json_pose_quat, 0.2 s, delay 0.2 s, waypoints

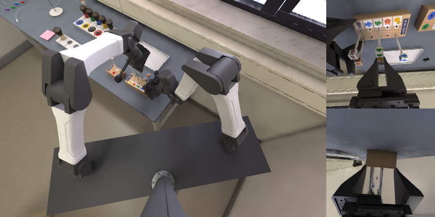R 424 -4 45, 60 65 -45, -74 68 0, 69. L 484 30 138, 31 -28 -91, 67 74 0, 15. Camera 11 -10 741, 38 -6 -92, -17 -99 0
{"right": {"position": [0.424, -0.004, 0.045], "rotation": [0.479, -0.343, 0.780, 0.209], "gripper": 0.069}, "left": {"position": [0.484, 0.030, 0.138], "rotation": [0.201, 0.352, 0.911, -0.076], "gripper": 0.015}}

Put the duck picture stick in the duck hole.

{"right": {"position": [0.424, -0.005, 0.045], "rotation": [0.480, -0.342, 0.781, 0.208], "gripper": 0.060}, "left": {"position": [0.486, 0.029, 0.156], "rotation": [0.197, 0.354, 0.911, -0.076], "gripper": 0.013}}
